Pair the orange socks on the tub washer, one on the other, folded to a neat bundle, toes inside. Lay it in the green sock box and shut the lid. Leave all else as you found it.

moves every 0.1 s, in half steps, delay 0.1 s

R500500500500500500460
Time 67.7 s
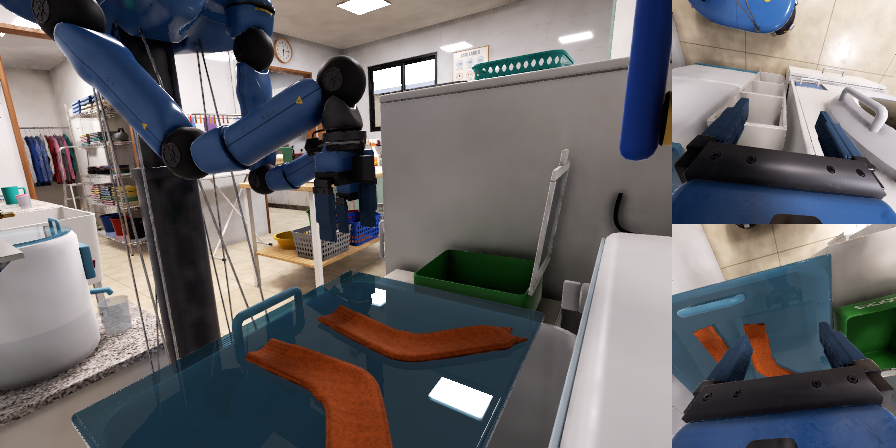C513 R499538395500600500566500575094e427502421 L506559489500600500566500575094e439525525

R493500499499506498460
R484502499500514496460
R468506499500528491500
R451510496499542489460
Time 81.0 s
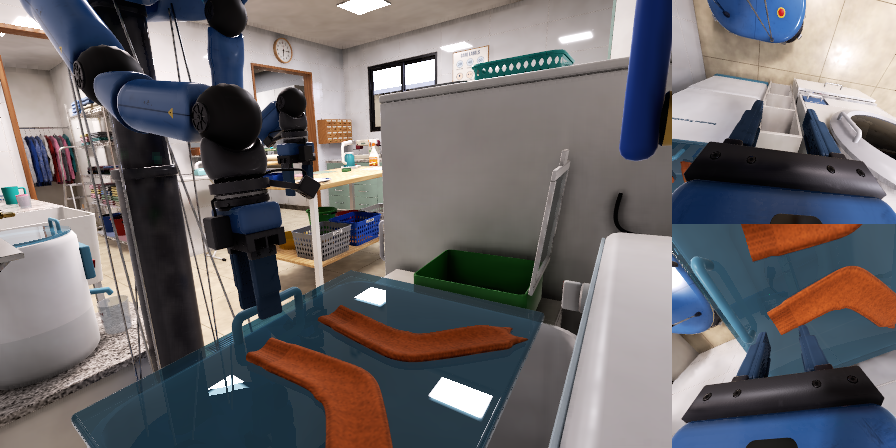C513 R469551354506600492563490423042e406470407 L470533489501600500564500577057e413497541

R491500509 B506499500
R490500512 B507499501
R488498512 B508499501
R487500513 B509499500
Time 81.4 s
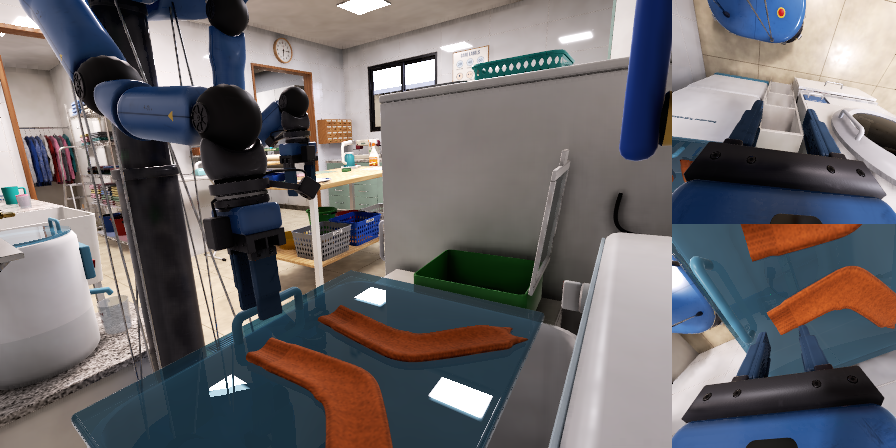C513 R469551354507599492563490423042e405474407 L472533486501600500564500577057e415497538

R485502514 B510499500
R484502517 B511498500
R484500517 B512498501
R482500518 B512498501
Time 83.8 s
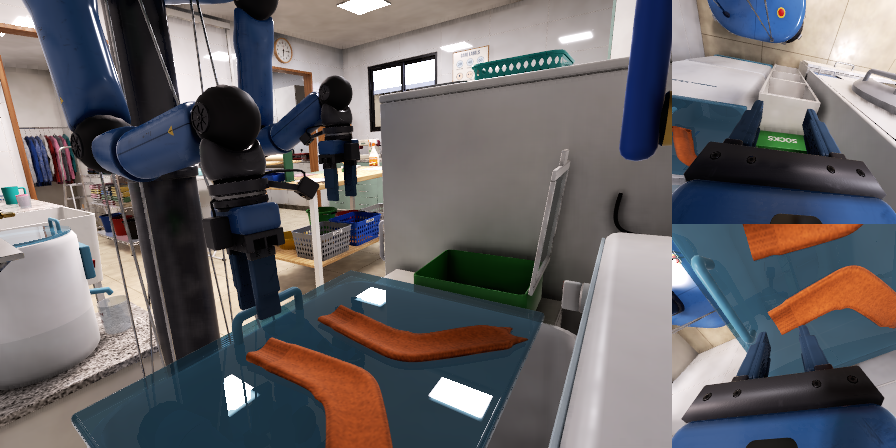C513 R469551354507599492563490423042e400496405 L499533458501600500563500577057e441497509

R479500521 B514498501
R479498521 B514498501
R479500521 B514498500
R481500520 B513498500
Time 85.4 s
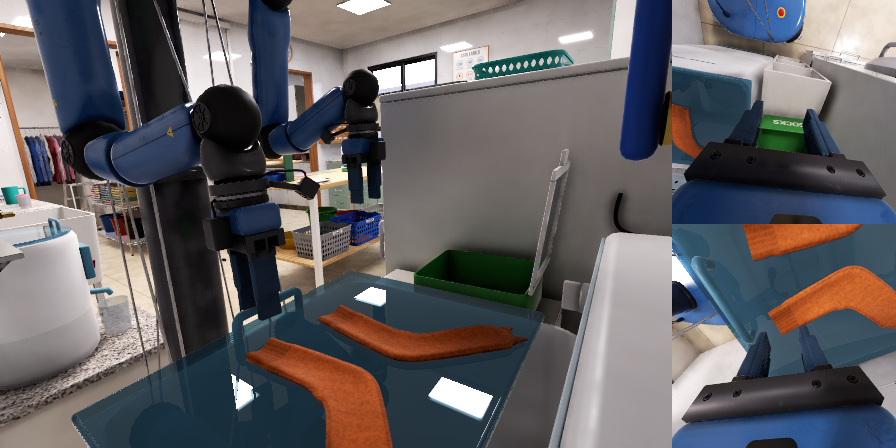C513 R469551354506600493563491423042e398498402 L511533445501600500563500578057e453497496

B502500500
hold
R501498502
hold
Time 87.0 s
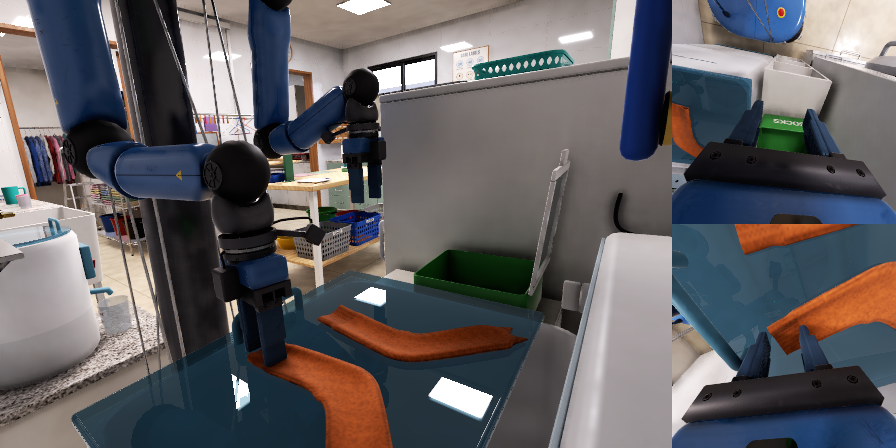C513 R469566355504600495563493423041e400498400 L511533446501600500563500578057e453497496

R500522500
hold
R498520501499500498460
R500520500497500499460
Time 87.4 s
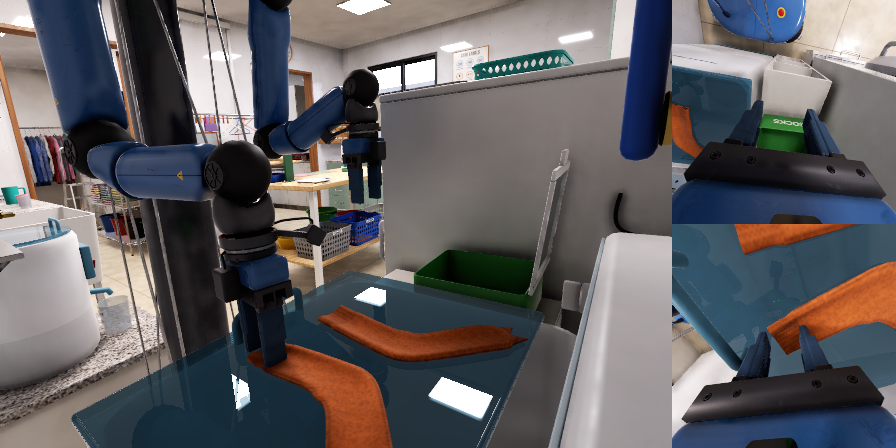C513 R469567355504600496563494423041e400498400 L511533445501600500563500578057e453497496

R500520500497500499460
hold
hold
hold
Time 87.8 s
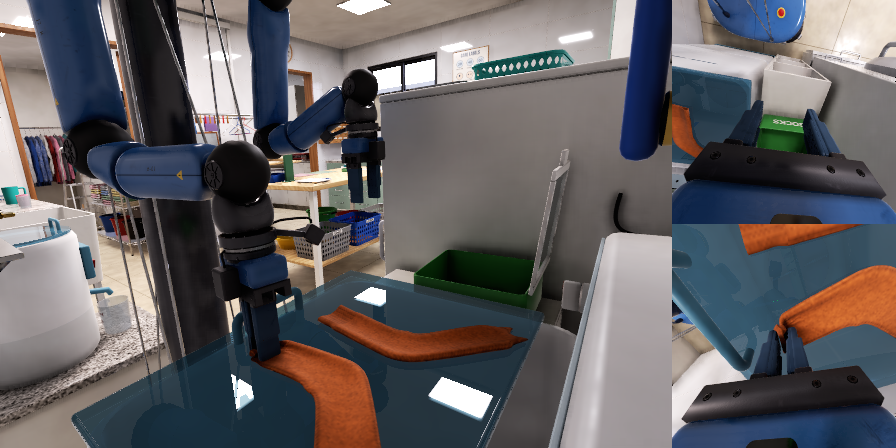C513 R469566355505600494563492423003e400498400 L511533446501600499563500578057e453497496

hold
hold
hold
hold
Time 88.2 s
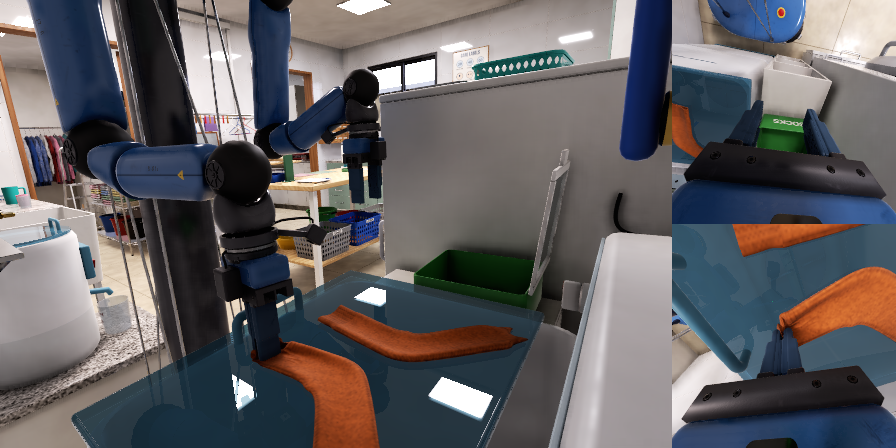C513 R470566355505600494563492423003e400498400 L511533445501600500563500578057e453497496

hold
hold
R497504499506500504500
R501484497510500506500
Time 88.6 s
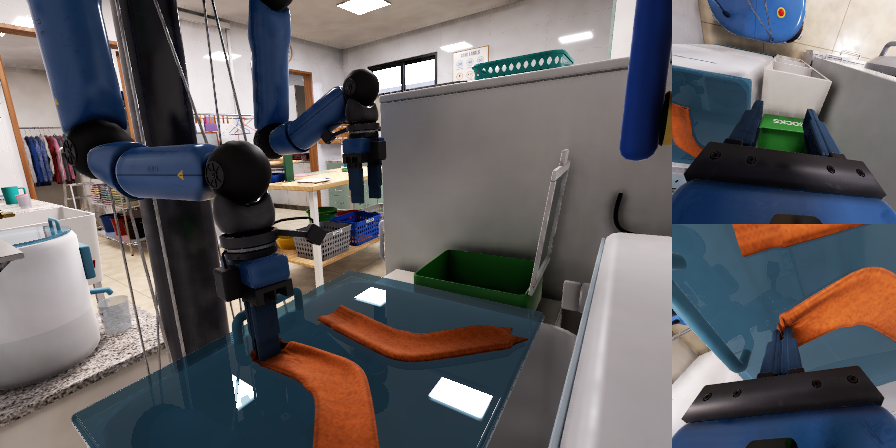C513 R469566355504600495563493423003e400498400 L511533445501600500563500578057e453497496

R513454485508500507500
R525430473507502505500
R533420462
R538418453501500502500
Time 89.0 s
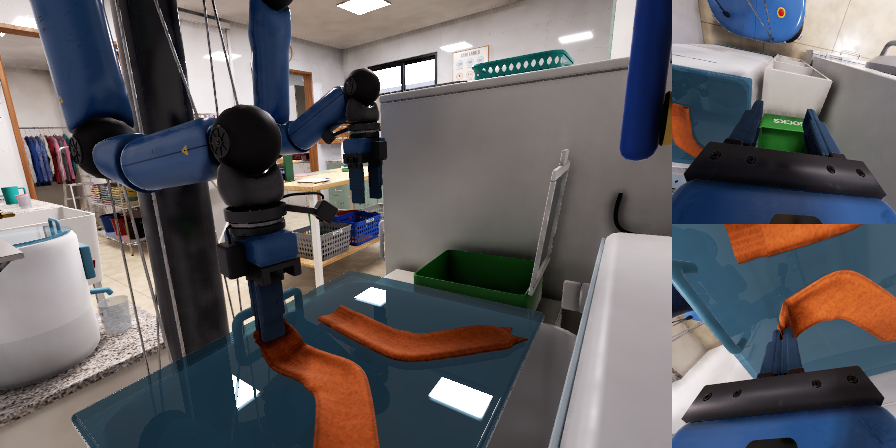C513 R474553349501600500562500422003e408497394 L511533445501600500563500578057e453497496

R542420449
R544422448
R541422447500500500500
R541420447499500498500
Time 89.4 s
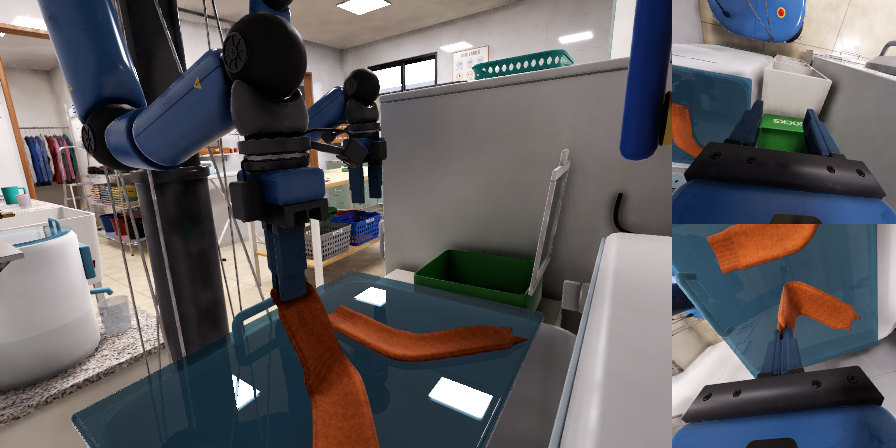C513 R484533336501600500563499422003e420493385 L511533445501600500563500578057e453497496

R541420447496500495500
R542422449495500494500
R542422449491500491500
R543422446490498489500
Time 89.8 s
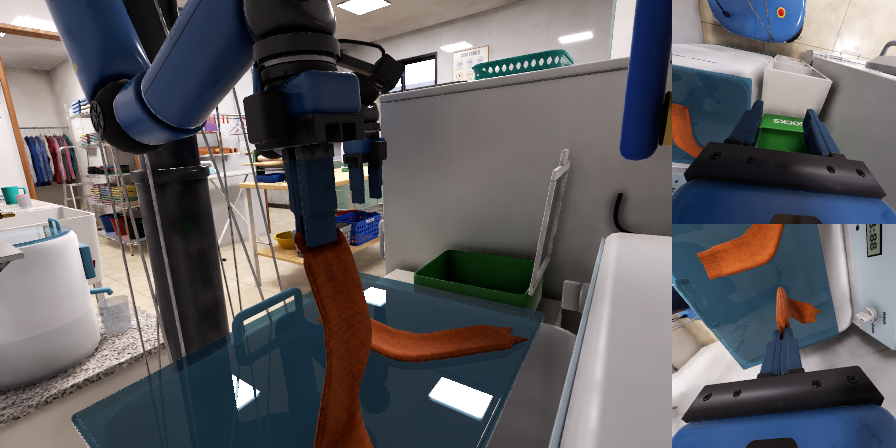C513 R493518326505600495563493422003e431487375 L511533445501600500563500578057e453497496

R543428451490492489500
R545434461490484489500
R542454482491464495500
R539474503494444501500
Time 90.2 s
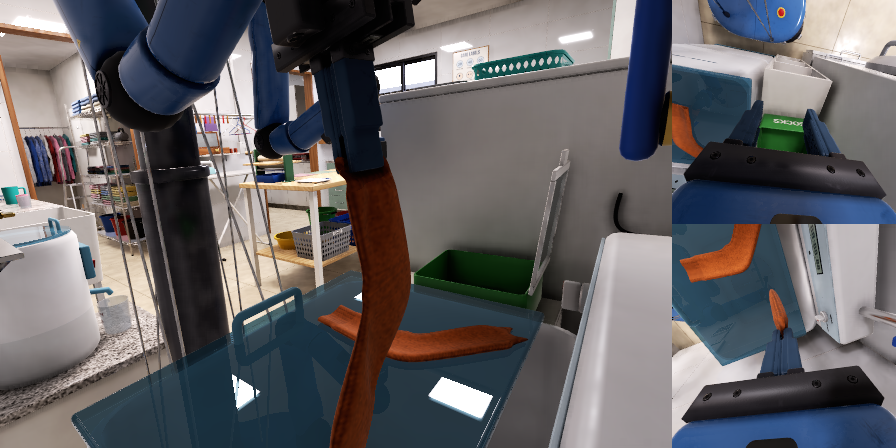C513 R503504318513599491577484438003e438481369 L511533445501600500563500578057e453497496

R537490518495432504500
R534496524496428506500
R533498528495426509500
R533498528495424509500
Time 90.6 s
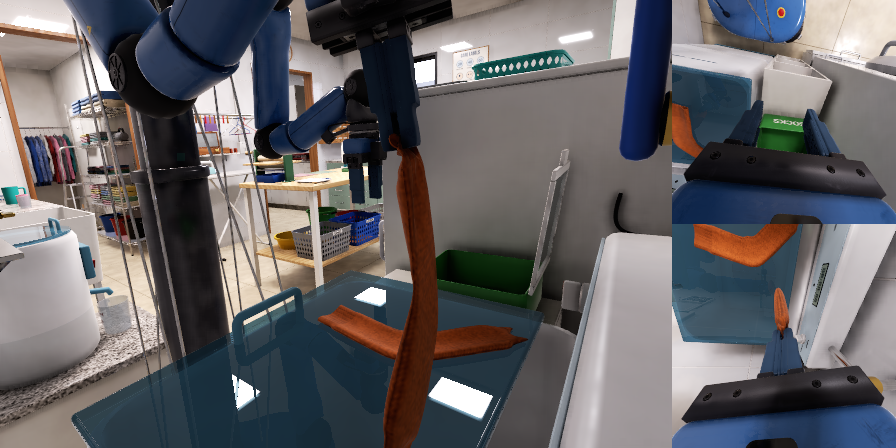C513 R510503322512599494597487481003e444477369 L511533445501600500563500578057e453497496

R533500528497422508500
R534500526497422508500
R537500527496422506500
R535500527496422506500
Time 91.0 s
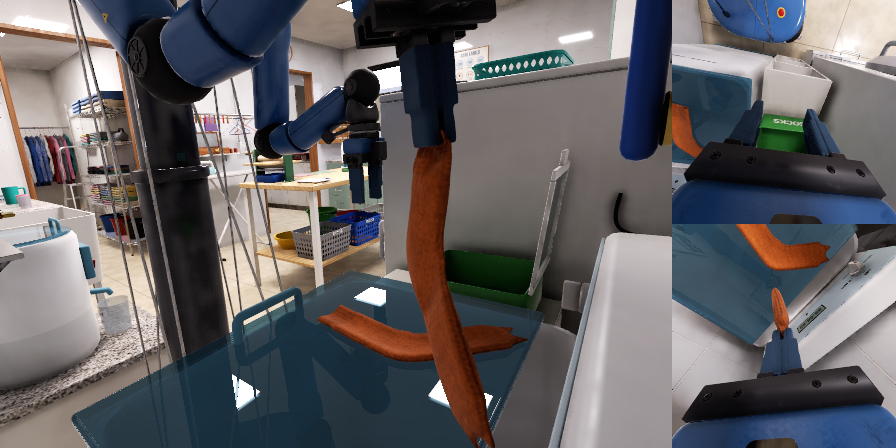C513 R518503328509600498592493539003e450473369 L511533445501600500563500578057e453497496

R535500527496422506500
R536498525495424504500
R538500524495422504500
R539500521497422504500
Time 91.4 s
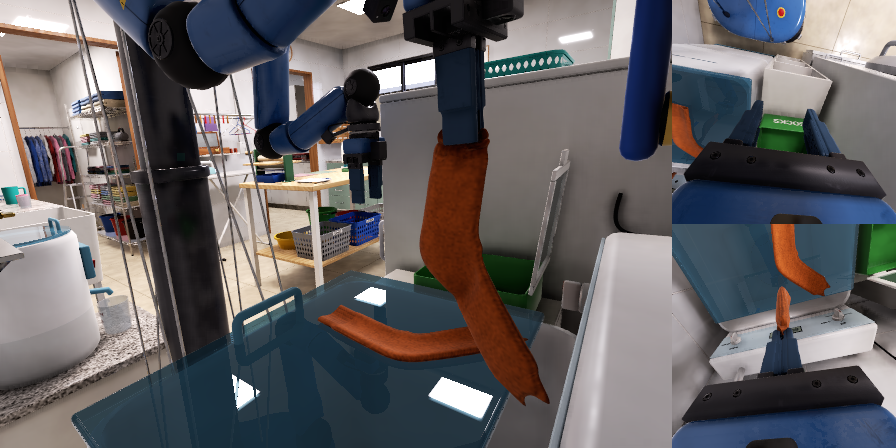C513 R526503334505600499555498583003e456468371 L511533445501600500563500578057e453497496

R540500523497422504500
R540498523497422504500
R542498522499422503500
R541498520499422503500
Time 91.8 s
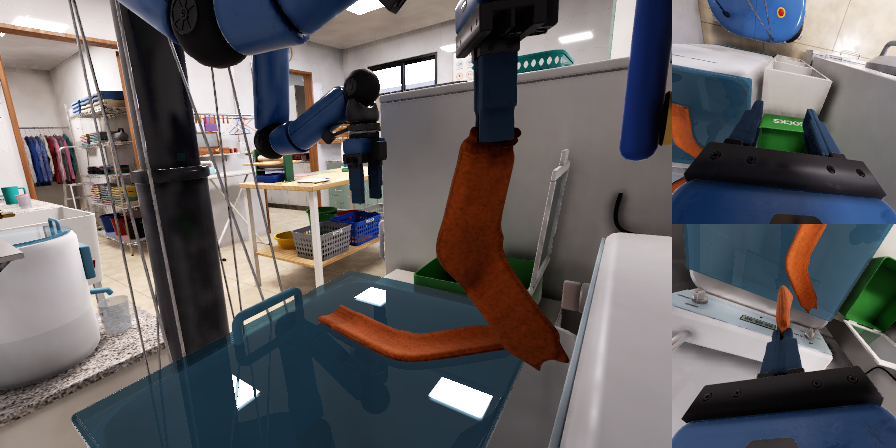C513 R535503339503600500499500600003e463461372 L511533445501600500563500578057e453497496

R542498522499422503500
R541500520498424501500
R541500520498426501500
R536498520499430503500
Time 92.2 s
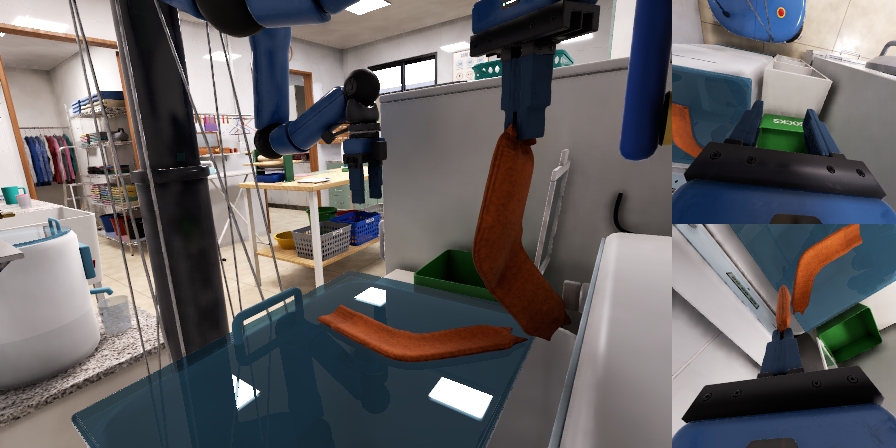C513 R544503343501600500444500583003e470452373 L511533445501600500563500578057e453497496

R527498516499446503500
R519498511500464500500
R509498505500482500500
R502500499500494500500
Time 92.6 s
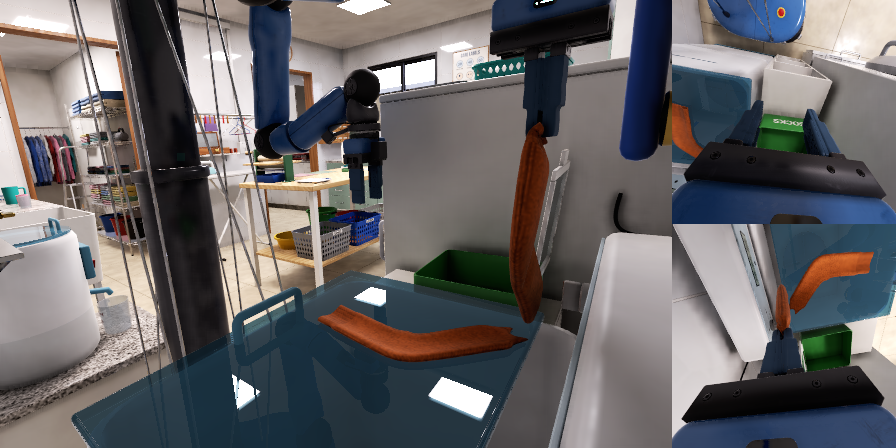C513 R549503346499600500422500563003e474445374 L511533445501600500563500578057e453497496

R499500498
hold
hold
hold
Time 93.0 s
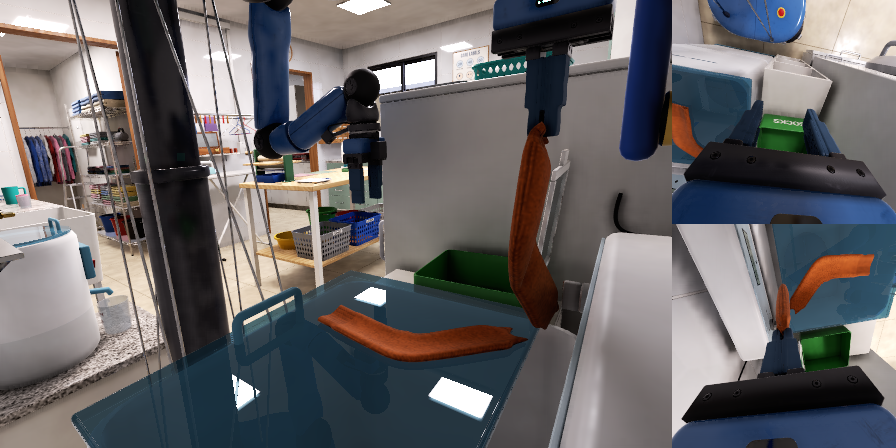C513 R549503346500600500422500563003e474445374 L511533445501600500563500578057e453497496

hold
hold
hold
hold
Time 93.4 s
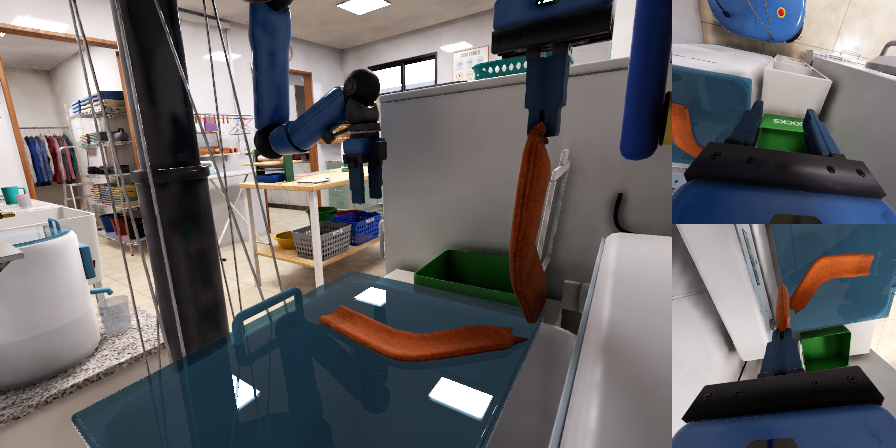C513 R549503346500600500422500563003e474445374 L511533445501600500563500578057e453497496

hold
hold
hold
R491514504
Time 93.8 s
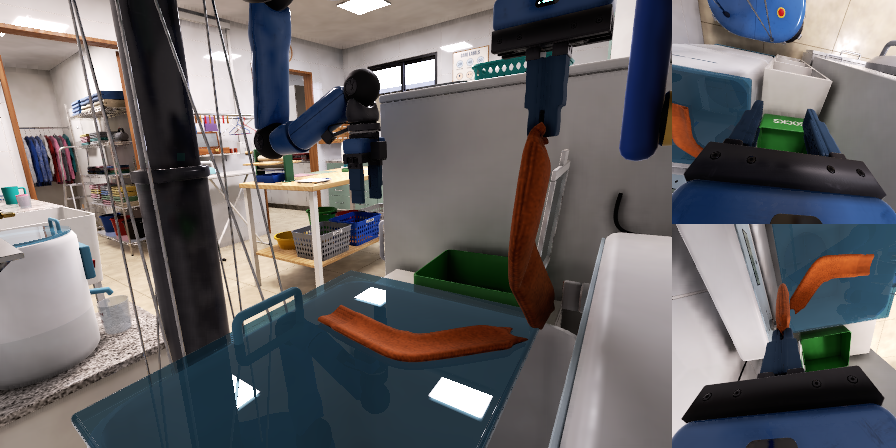C513 R549503346500600500422500563003e474445374 L511533445501600500563500578057e453497496

R482530509
R464544513500498500500
R448548516500496500500
R435550518500494500500
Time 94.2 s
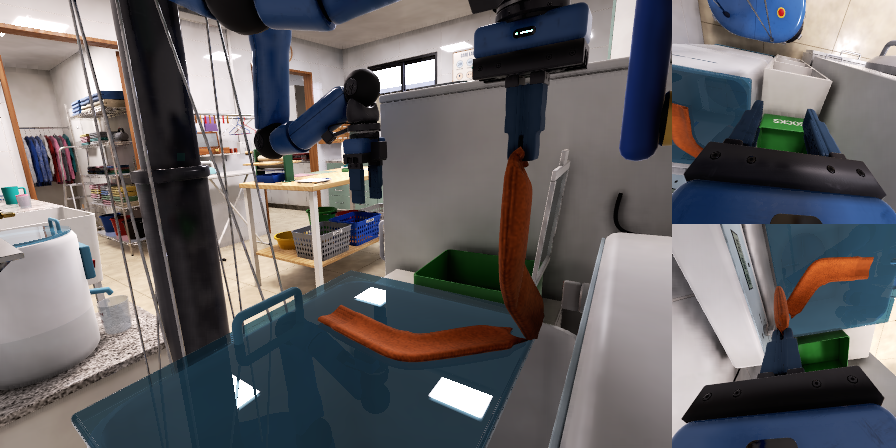C513 R542512348500600500422500562003e467459376 L511533445501600500563500578057e453497496

R430548520500494500500
R431548522500494500500
R435550522500492500500
R438552523501492502500
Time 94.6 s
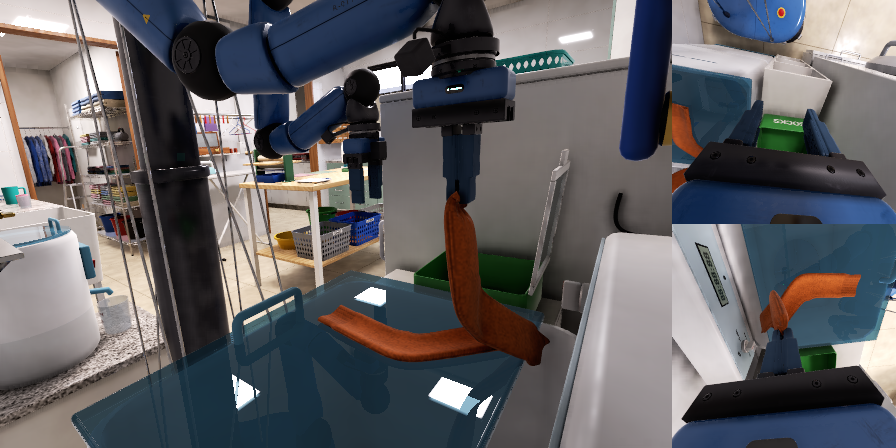C513 R527522353500600500419501558003e453476381 L511533445501600500563500578057e453497496

R441556524501494502500
R444560527500494500500
R447560528500494500500
R450558526500494500500
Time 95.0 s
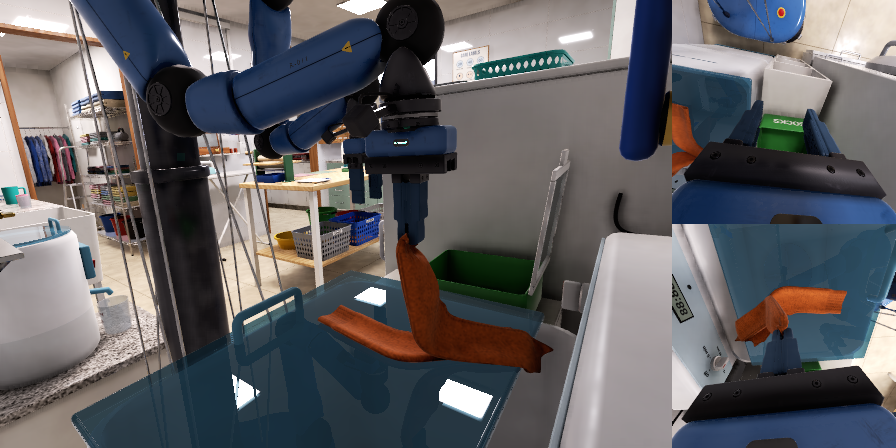C513 R514535359500600500416500554003e440486386 L511533445501600500563500578057e453497496

R455556526500494500500
R461554525
R465552524500496500500
R468548522
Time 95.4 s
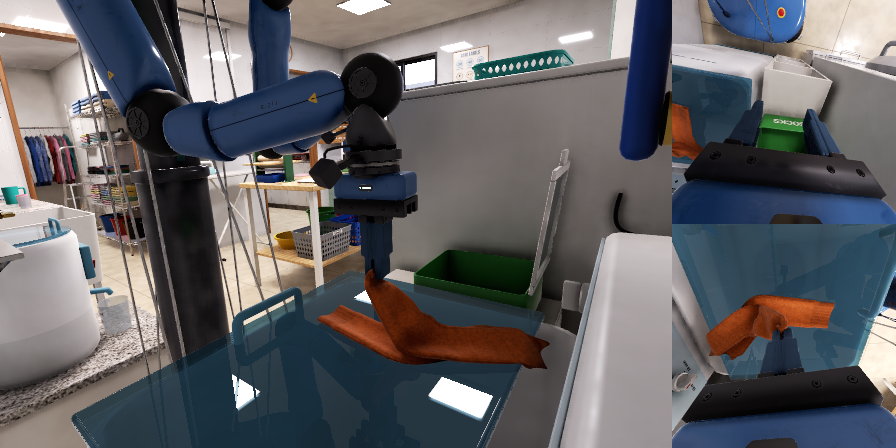C513 R504549365500600500414500551003e430491391 L511533445501600500563500578057e453497496

R473546522500496500500
R473544522500496500500
R474542519500496500500
R476536516
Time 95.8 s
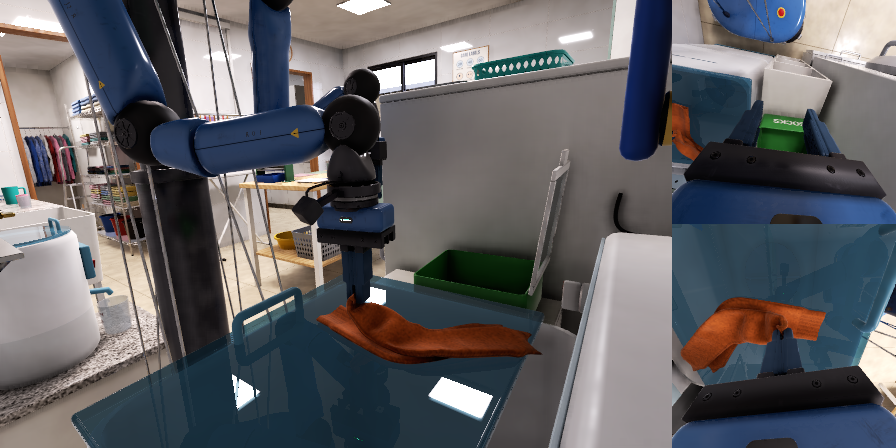C513 R499557369500600500413500549003e423494394 L511533445501600500563500578057e453497496

R482528513500498500500
R491516509
R497506504
hold
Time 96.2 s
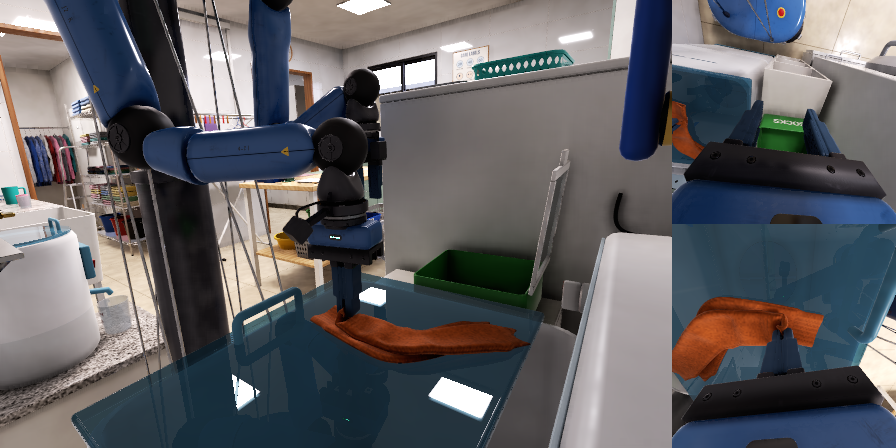C513 R497562370500600500413500549003e421495395 L511533445501600500563500578057e453497496

hold
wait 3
R508486494
R516470488500502500500
R527452478
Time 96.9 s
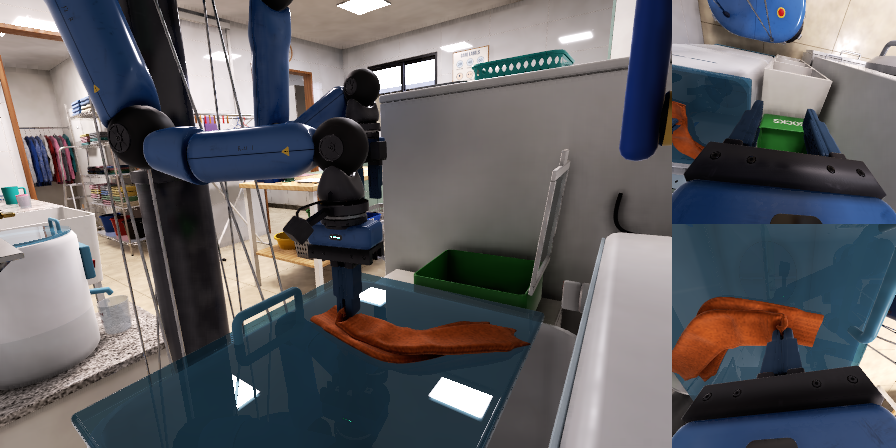C513 R498558369500600500413500549003e423494394 L511533445501600500563500578057e453497496

R537440471500504500500
R543434469500504500500
R543432470500504500500
R546434471500506500500
